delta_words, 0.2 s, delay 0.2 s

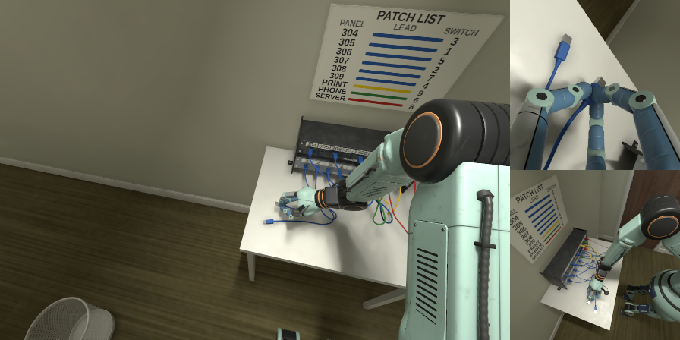R 101 690 390, -65 70 28, 1 -36 93, 5, tips 0 -13 145, 4 2 142, -11 9 146. Base. Camera 758, 0 78 62, 100 0 0

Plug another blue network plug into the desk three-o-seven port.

R right 57 up 46 near 32 cw 26 close 5t500510495i497498498m512485490 B500500500
